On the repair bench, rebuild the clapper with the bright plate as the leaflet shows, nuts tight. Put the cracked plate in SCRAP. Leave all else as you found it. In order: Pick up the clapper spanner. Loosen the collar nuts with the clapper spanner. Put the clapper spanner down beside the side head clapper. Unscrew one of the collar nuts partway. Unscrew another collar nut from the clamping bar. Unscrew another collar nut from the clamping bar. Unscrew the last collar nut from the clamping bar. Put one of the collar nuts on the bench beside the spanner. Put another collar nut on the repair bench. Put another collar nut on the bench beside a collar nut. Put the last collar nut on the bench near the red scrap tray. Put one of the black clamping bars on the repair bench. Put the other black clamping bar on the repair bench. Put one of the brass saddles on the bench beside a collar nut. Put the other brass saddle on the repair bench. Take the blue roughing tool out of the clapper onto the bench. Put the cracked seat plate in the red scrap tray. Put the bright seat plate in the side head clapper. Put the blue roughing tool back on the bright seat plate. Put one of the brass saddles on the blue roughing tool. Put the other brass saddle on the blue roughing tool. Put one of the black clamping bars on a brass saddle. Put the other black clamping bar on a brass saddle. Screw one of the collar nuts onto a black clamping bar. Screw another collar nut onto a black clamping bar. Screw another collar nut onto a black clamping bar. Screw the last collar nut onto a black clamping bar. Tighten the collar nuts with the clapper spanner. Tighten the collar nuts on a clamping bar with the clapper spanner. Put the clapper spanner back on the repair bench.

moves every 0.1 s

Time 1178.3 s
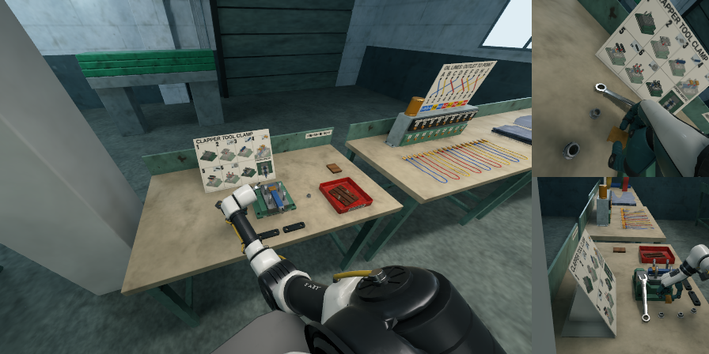C540 R475665383508600503468500595012t518526607i518562609m506544565r490541558l479540553e512625287

R518443501501500498500m500501498r499501498
R521443502501501497500
R527447502501501497500
R532453503500500496500r500502499l500501500
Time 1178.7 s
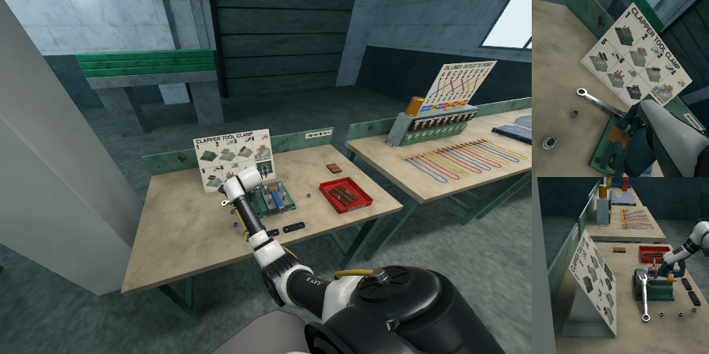C540 R483644384512599505468499595012t518526607i518562609m506545563r490542556l478540551e514624291

R540467503501500495500
R546486504501500495500
R549504504501501495500
R549511505502501495500
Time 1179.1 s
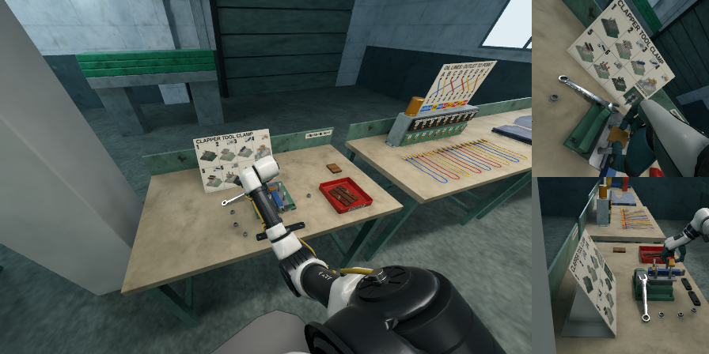C540 R501637386518598506469500595012t518526607i518562609m506545563r490543556l478541551e527625295

R540515503502500495500
R528518501501500496500
R514518500
R505516499
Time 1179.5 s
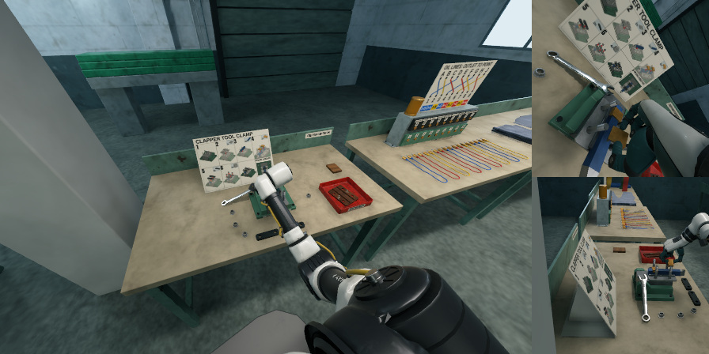C540 R513643388523597507469500595012t518526607i518562609m506545563r490543556l478541551e538626294

R500510499
R499504499t498503497
hold
hold
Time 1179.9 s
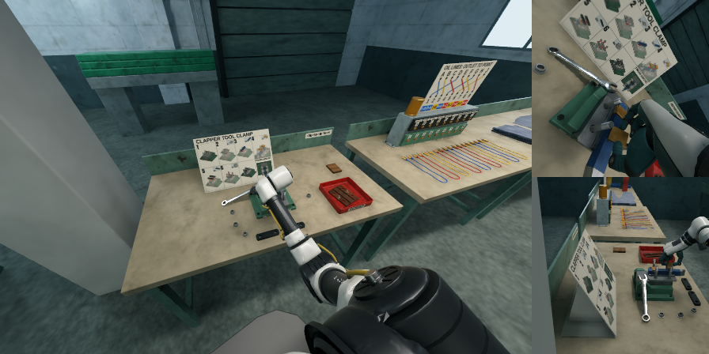C540 R514647388523597507469500595012t517526607i518563609m506545563r490543556l478541551e539627293

R499500499500500503500
R499503499499501506500
R499506500498501508500
R499507500498501508500
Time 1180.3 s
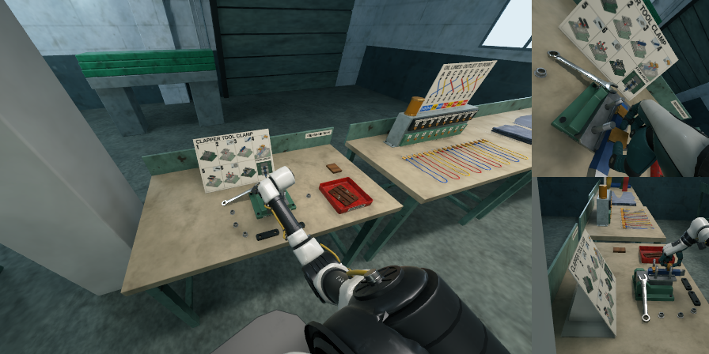C540 R513649388517598506470500595013t517526607i518563609m506545563r490543556l478541551e542627293

R500506500498501506500
R502504500
R502502499
R501503499
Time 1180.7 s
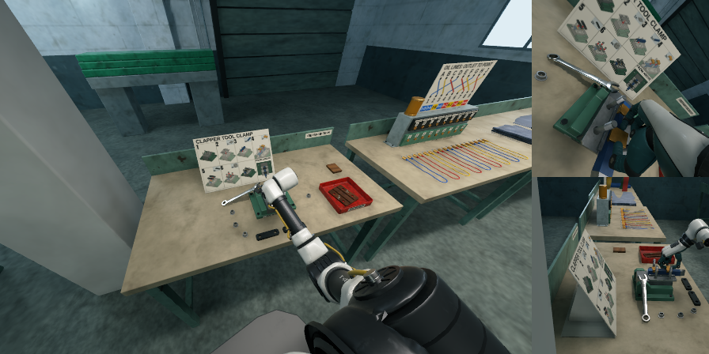C540 R513652388511599504471500596012t517526607i518563609m506545563r490543556l478541551e544626293

R499502499
R498501499
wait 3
Rt500501499i501496498
Rt500501500i500499500
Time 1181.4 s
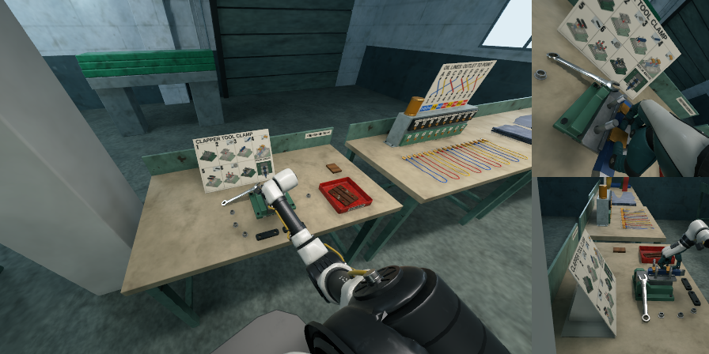C540 R513652389511599504471500596013t516526607i518563608m506545563r490543556l478541551e544627293

Rt500498500i500502500
Rt499495500i499505500
Rt499491500i498512499m500499503r500499502l500499502
Rt500495500i499510499m500500506r500496504l500499504
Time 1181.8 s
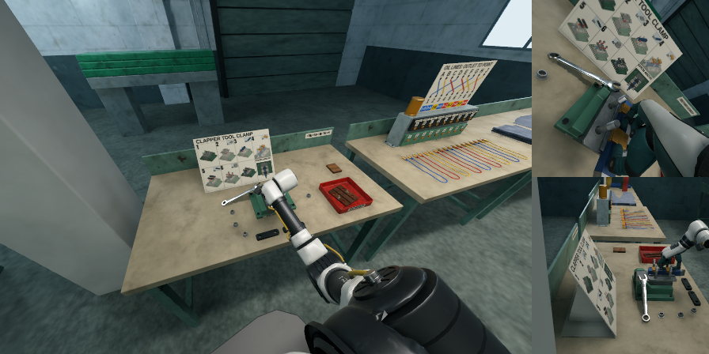C540 R513653389511599504471500596021t515521607i517568608m506544564r490543556l478541552e544627293

Rt501499500i500505500m500500506r500499505l500499503
Ri500501500m500500506r500499503l501499505
R500495498m500499505r500501504l501499504
R500489498l501499504
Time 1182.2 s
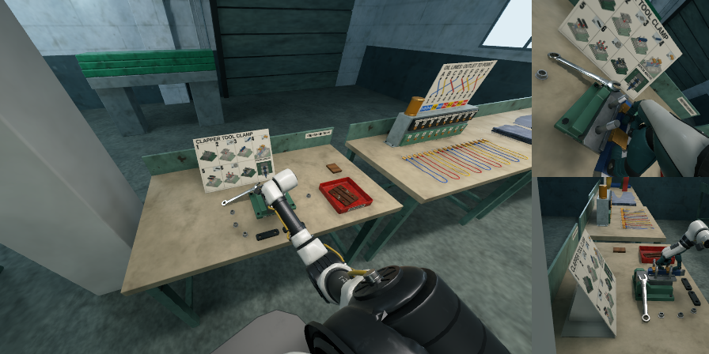C540 R513653388511599504471500596024t516520607i517574608m506544572r490541562l478539557e544627293

R500479499m500500502r500500503
R499469499r500500502
R499466499m500500501
R499471499r500499501
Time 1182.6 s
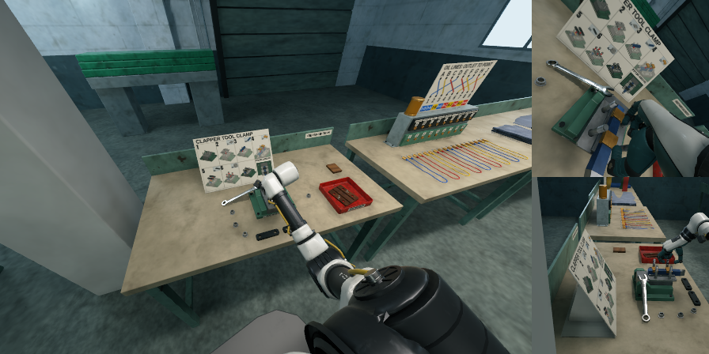C540 R513643388511599504471500596024t516520607i517574608m506544574r490541565l479539559e544625295

R500480499r500499501
Rr500499501
hold
hold
hold
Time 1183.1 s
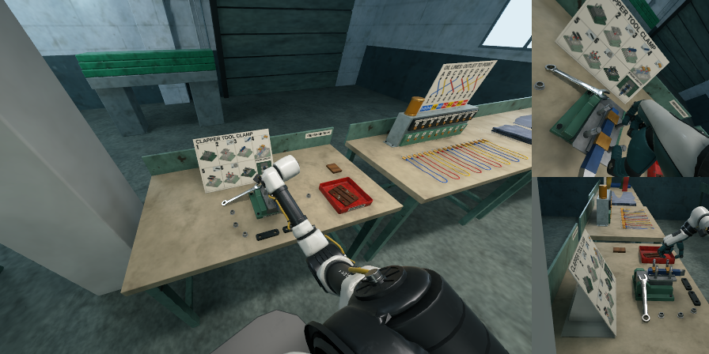C540 R513638388511599504471500596024t516520607i517574608m506543574r490540566l479539559e544624297

Rt500499503i500503505m500500504
Rt502491513i501513515m499505523
Rt500479517i502525516m498528544
Rt499472512i504526509m499552543
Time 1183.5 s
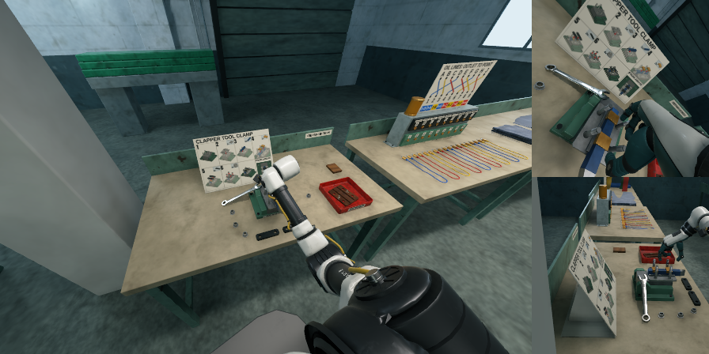C540 R513638388511599504471500596057t517505623i518595625m504558611r490540566l479539559e544624297

Rt500479503i506513502m500555525
Rt498488499i505506499m502534506
Rm502516500
hold
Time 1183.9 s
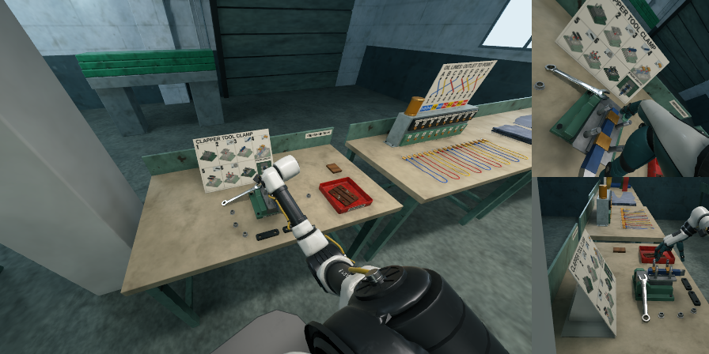C540 R513639388511599504471500596096t515488623i523605624m506605625r490540566l479539559e544624297

hold
hold
R497497490t500516501i500484501m500488500
R494496480500500501500
R489492466499499503500t500514501i500487501m500489500
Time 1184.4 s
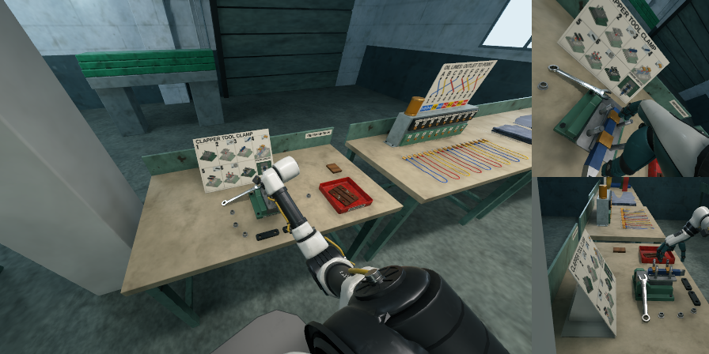C540 R512638385511599504471500596079t515500624i523592625m506597625r490540566l479539559e544625295

R487490456499499505500t500512500i501488500m500488500
R486496451499499505500t500514500i501488500m500488500
R486509454498499504500t500512500i500490500m500488500
R488526462498499503500t500504500i500495500m500489500
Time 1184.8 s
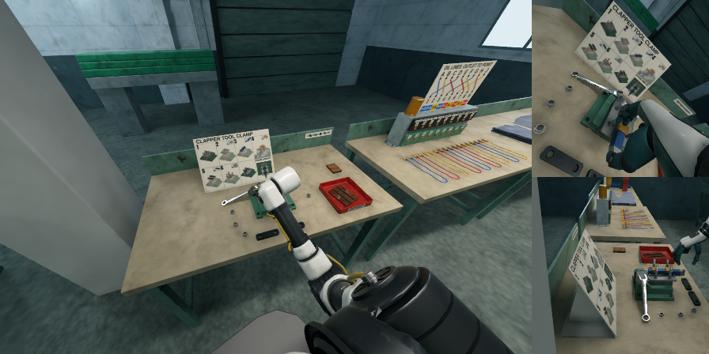C540 R507638368505600503469499595050t515515624i524579626m506583626r490540566l479539559e544631284

R490540469498500503500t500502500i500497500m500495500
R493549475499500503500t500499500m500499500
R494551479499500502500t501508499i499495499m500497499r500500499l500500499
R495542485t500502500i500499500m500498500r500500501l500500501
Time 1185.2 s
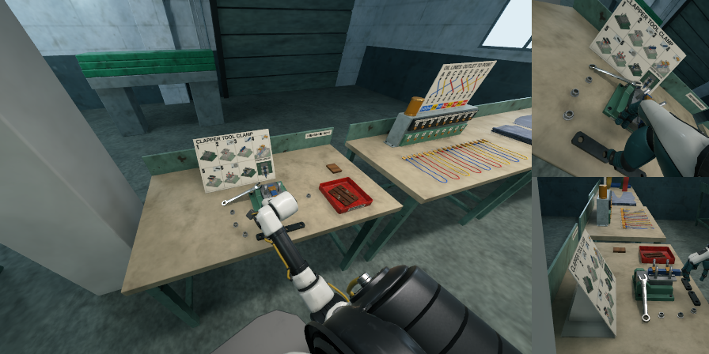C540 R504655358501600501469500595043t515518624i524575625m506577625r490540566l479539559e544636268

R496528490500500501500t500507499i500497499m500495499r500500499l500500499
R498513495t500498500i500502500m500500501r500500501l500500501
R499505498m500501500
hold
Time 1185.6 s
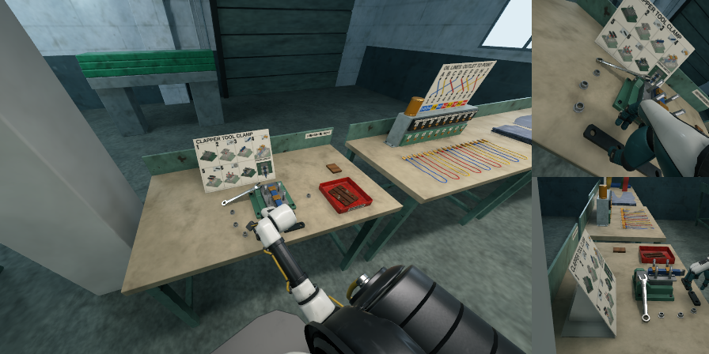C540 R503663355500600501469499595040t515520624i523575625m506575626r490540566l478539560e544637263

hold
hold
R499503499
R499508499
R499517499499500500500
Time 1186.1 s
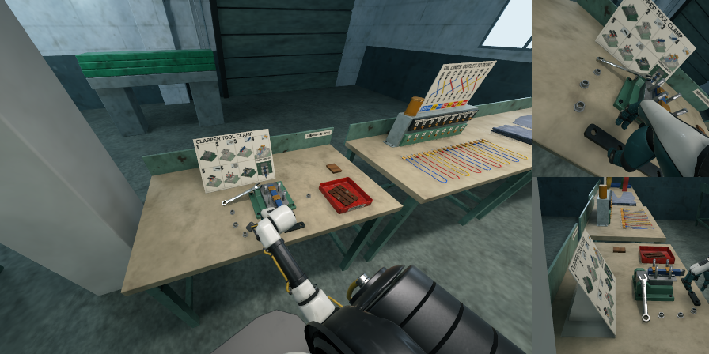C540 R503665355500600501469499595042t515519624i523575625m506576625r490540566l478539560e543637262

R499522499
R499522499
R499518499
R499511500
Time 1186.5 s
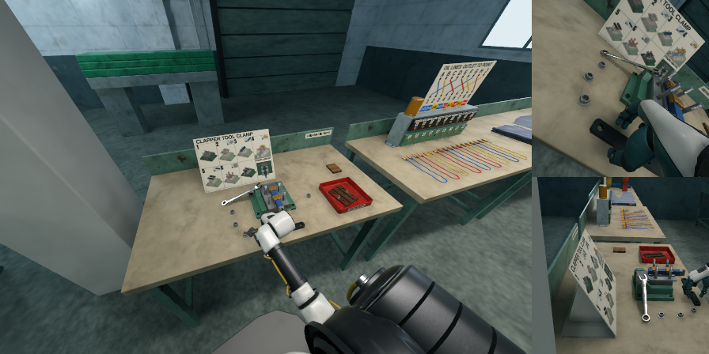C540 R503674355500600500469500595042t515519624i523575625m506576625r490540566l478539560e543637261

R500505500
R500501500
hold
hold
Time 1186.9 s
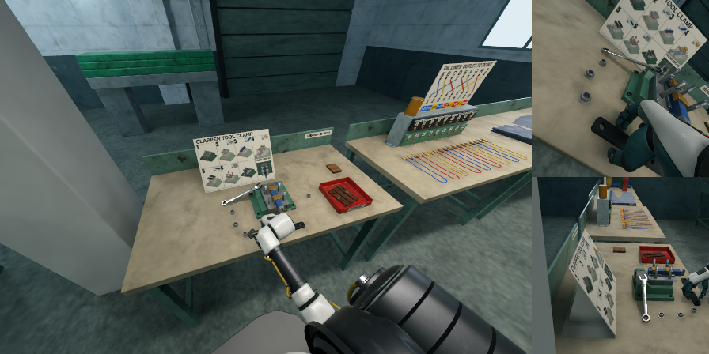C540 R503675355500600500469500595042t515519624i523575625m506576625r490540566l478539560e544637260

hold
Rt500505500i500496500m500495500
hold
Ri500496500m500495500
Rt500503500i500496500m500495500
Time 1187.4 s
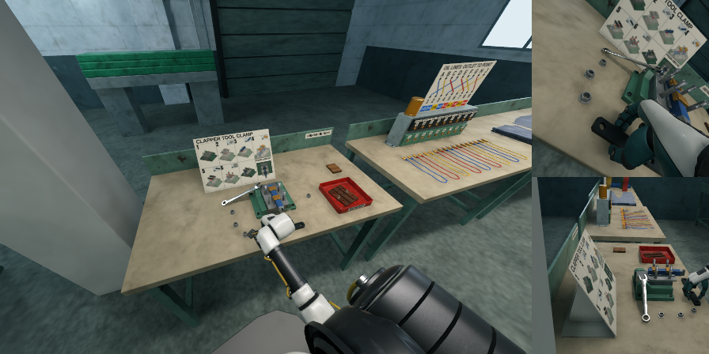C540 R503675355500600500469500595032t515524624i523571625m506570625r490540566l478539560e544637260

Rt500503500i500496500m500495500
Ri500496500m500495500
Rt499503500i500496500m500499500
Rt499504500i500496500m500501500
Rt500499500i500501500m500499500
Rt501507498i500497499m500495498r500500499l500500499
Rt501515496i499493498m499491497r500500497l501500497
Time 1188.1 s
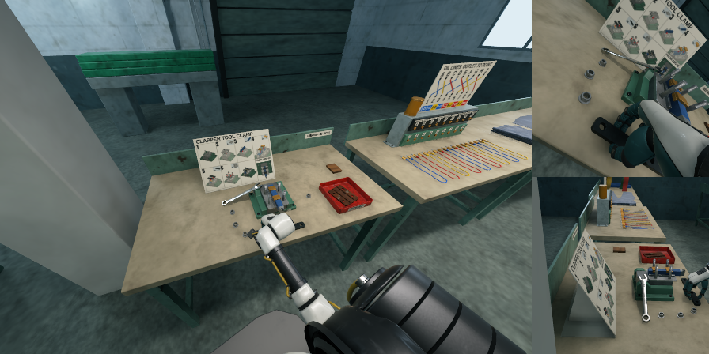C540 R503675355500600500469500595026t515526624i524567625m506567625r490540566l478539560e544637260

Rt502521494i499489497m499489496
R499497499r500500497l501501497
R499496499r500500497l501501497
R499491500r500500497
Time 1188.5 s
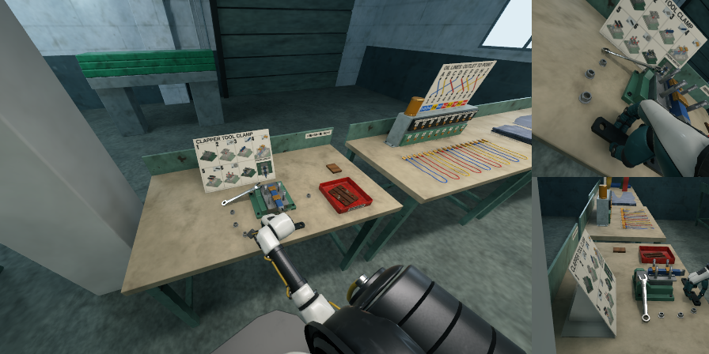C540 R503675355500600500469500595023t515528624i524566625m506565625r490540562l479540556e544637260

R499485500r500500497l500500498
R499475501
R499464502r500501497l500500498
R499453505
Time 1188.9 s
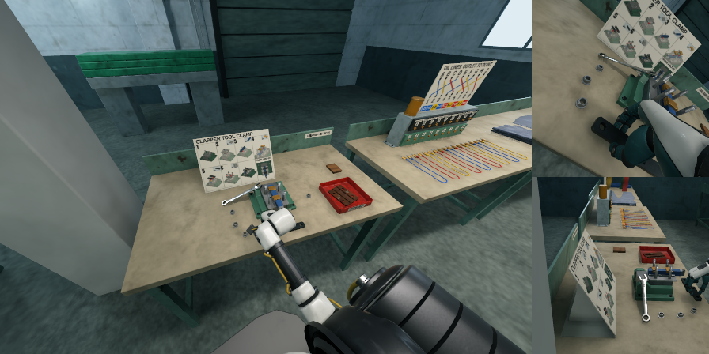C540 R503667356500600500469500595023t515528624i524565625m506565625r490540559l479540554e544637262

R500446506
R501443507r499501498l500501499
R500440508
R501446514
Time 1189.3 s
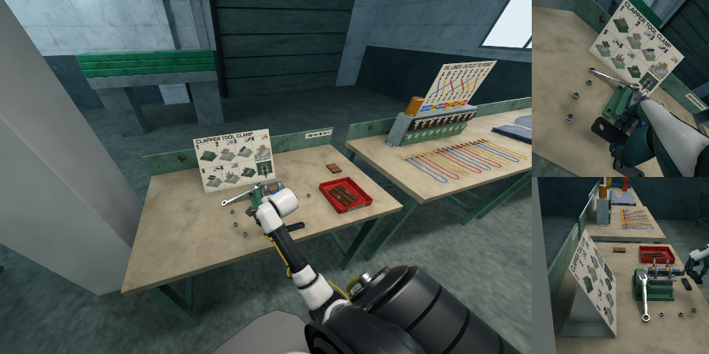C540 R504646358500600500469500595023t515528624i524565625m506565625r490541557l479541552e543635273

R501458522r500502499l500501499
R503474533
R505487544
R506495550
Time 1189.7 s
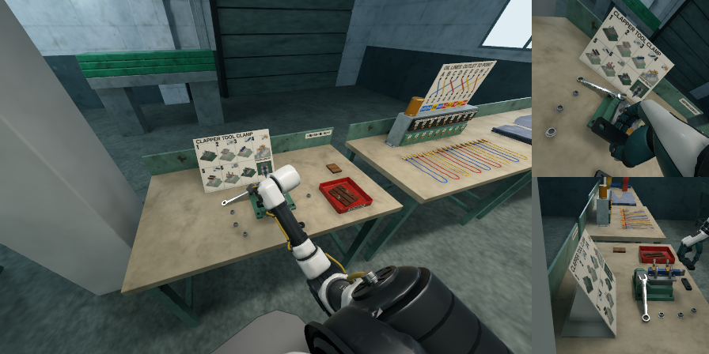C540 R505635371500600500469500595023t515528624i524565625m506565625r490543556l478542551e544629289

R506497551
R505497551
R505497551501499500500
R505499546
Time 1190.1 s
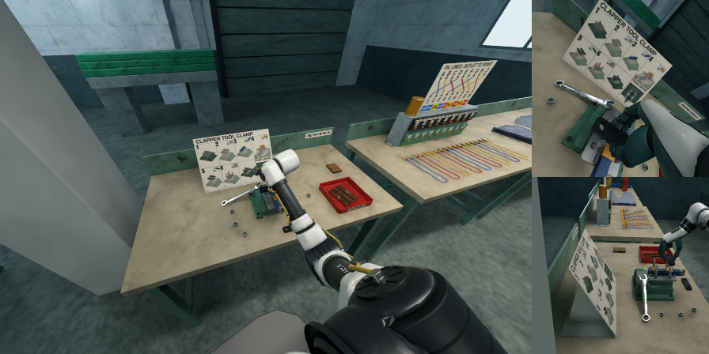C540 R507635391500600499469501595023t515528624i524565625m506565625r490543556l478542551e542621302

R504502539
R503505527
R501506513
R500505503
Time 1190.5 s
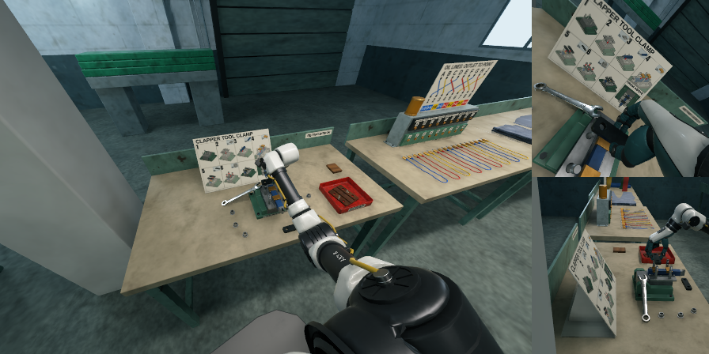C540 R509637403500600499468501595023t515528624i524565625m506565625r490543556l478542551e539615308

hold
hold
hold
hold
R500499498499500501500
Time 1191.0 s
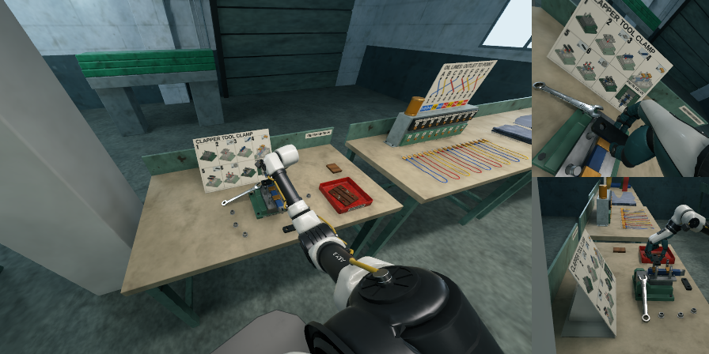C540 R508638403500600500468500595023t515528624i524565625m506565625r490543556l478542551e539615308

R500499498498499501500
R501500498497499501500
R501501499497499501500
R500503498
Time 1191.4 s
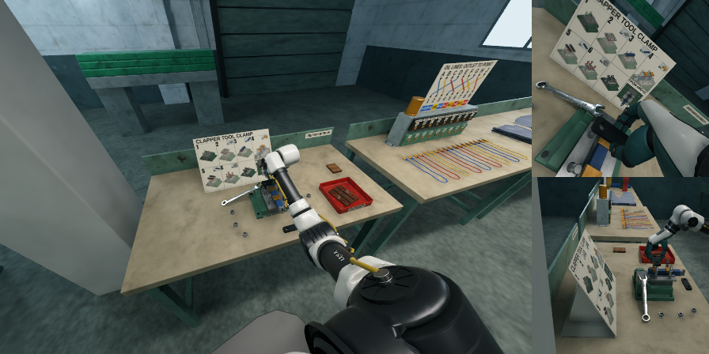C540 R509639403499600496467503594023t515528624i524565625m506565625r490543556l478542551e539614309

R500503498499500500500
R499503498
R499503499
R499502499
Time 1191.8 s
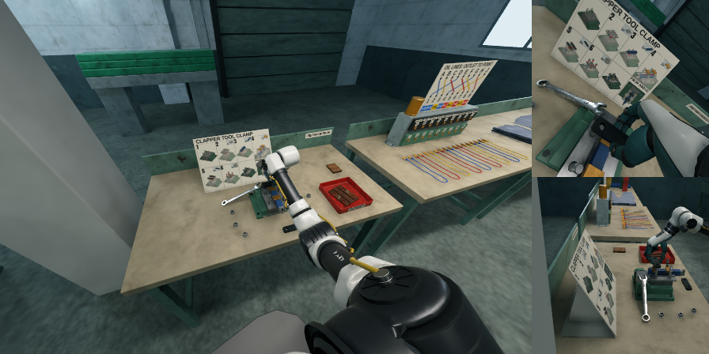C540 R509641403499600495467504594023t515528624i524565625m506565625r490543556l478542551e539615309

R500500498
R500499498
hold
Rt501520494i498490497
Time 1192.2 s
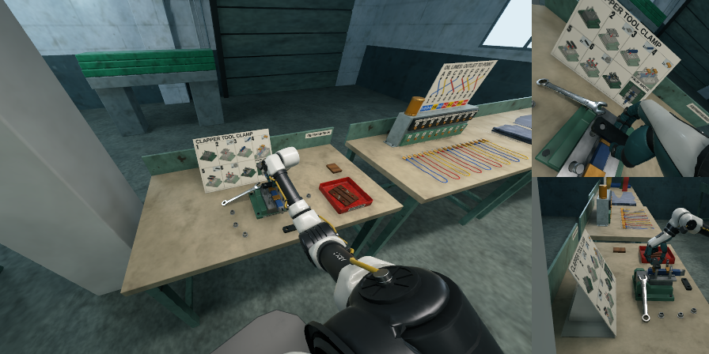C540 R509642403499600495467504594023t515528624i524565625m506565625r490543556l478542551e539615309

hold
hold
R499500499
R499503499
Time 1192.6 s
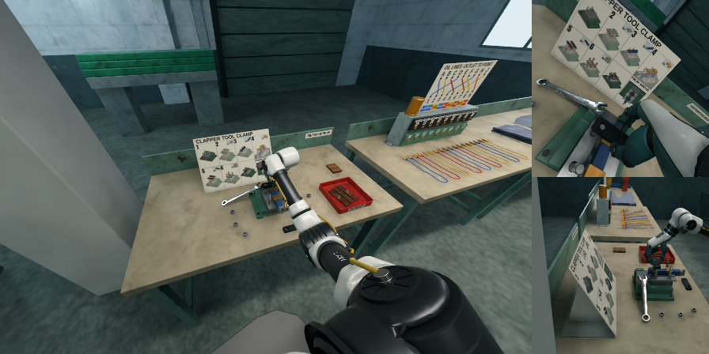C540 R509643403499600495467504594023t515528624i523566625m506565625r490543556l478542551e539615309

R499508498
R500510498
R500508498
R500503499
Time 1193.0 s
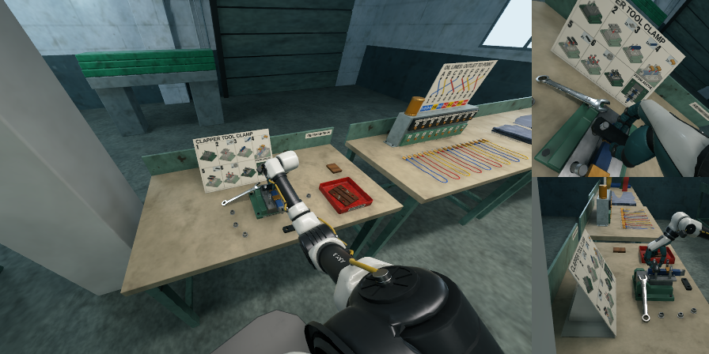C540 R509647403499600495467504594023t515528624i523566625m506565625r490543556l478542551e539616308

R500500498
hold
hold
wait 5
R500498498t500510498i500495499m500495499
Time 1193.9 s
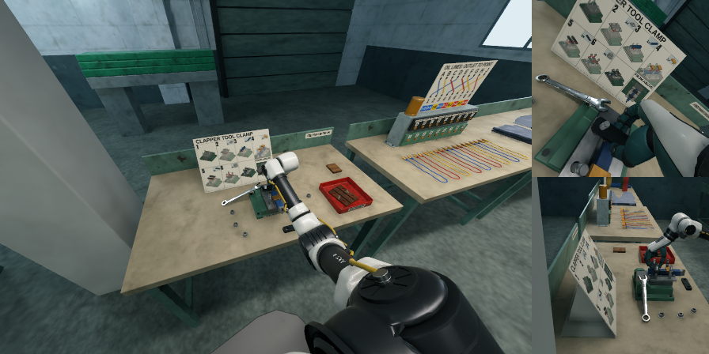C540 R509648403499600495467504594023t515528624i523566625m506565625r490543556l478542551e539616307

Rt500501500i500499500m500499500
Rt500498500i500502500m500502500
Rt500496500i500504500m500504500
Rt500492500i500509500m500509500r500499502l500499501
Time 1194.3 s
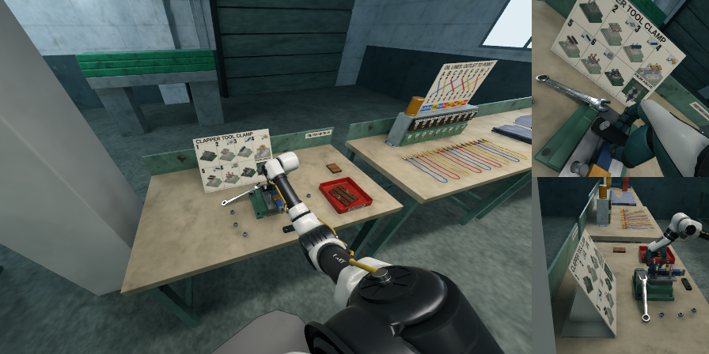C540 R509648403499600495467504594028t515525624i523568625m506568625r490543556l478542551e539616307

Rm500508500r500497503l500499503
Ri500504500r500498506l500499503
Rt500499500r500499504l501499506
hold
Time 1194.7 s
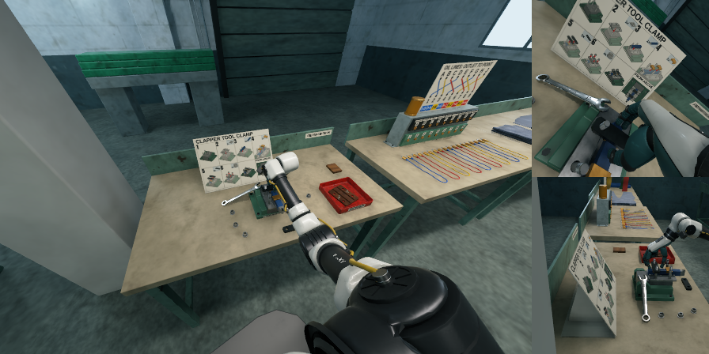C540 R509648403499600495467504594042t515518625i523575625m506576625r490540561l478540555e539616307

Rr500500502l500500503
R500495499i501500500r500500502l500500502
R500488499r500500502
R502479495r500500502
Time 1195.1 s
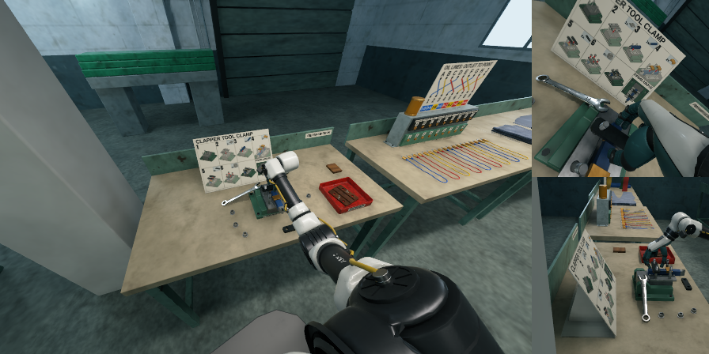C540 R509646403499600495467504594042t515518625i524575625m506576625r490540564l478540559e539616308

R505471489r500500502l501499501
R513470478501500500500r500500502
R522475465
R529485454501501499500
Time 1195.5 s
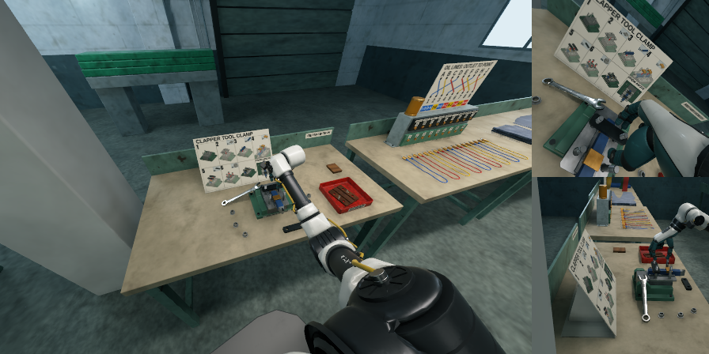C540 R514636396499600496467503594042t515519625i524575625m506576625r490540566l479539560e549617305

R531492450501501499500
R531499449501501500500
R529505453501500500500
R523518459501500500500
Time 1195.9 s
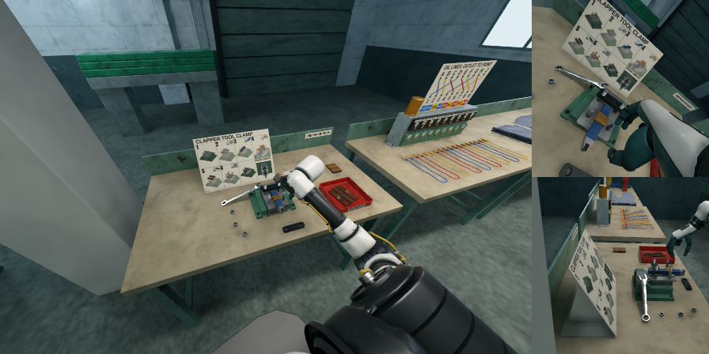C540 R526635378500600499469501595042t515519625i524575625m506576625r490540566l479539560e578614293

R516533468
R511547477
R508555483
R506550487500500500500
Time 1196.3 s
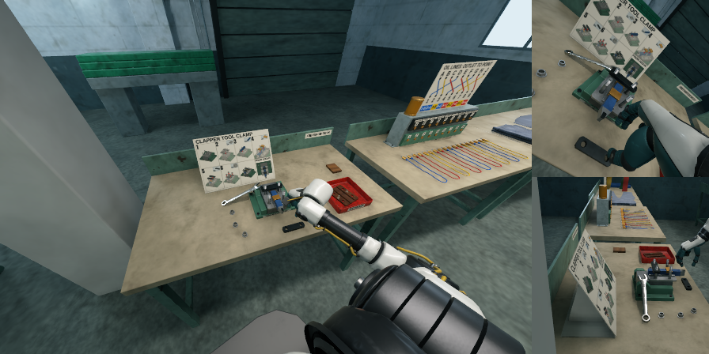C540 R531652367499600500469500595042t515519625i524575625m506576625r490540566l479539560e589613281

R504539491
R503522495
R501510497
R500502499
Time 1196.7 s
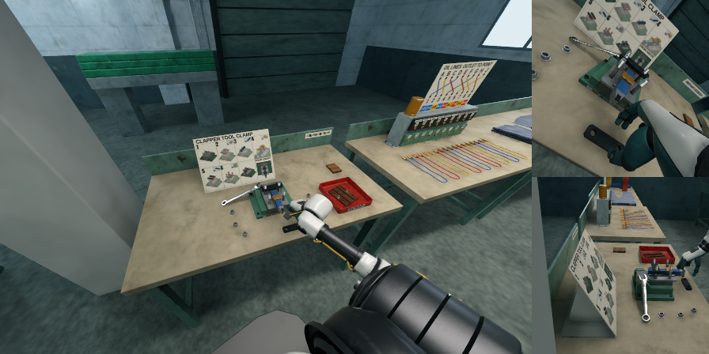C540 R533663365499600500469500595042t515518625i524575625m506576625r490540566l479539560e586617275

hold
hold
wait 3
R498499501
hold
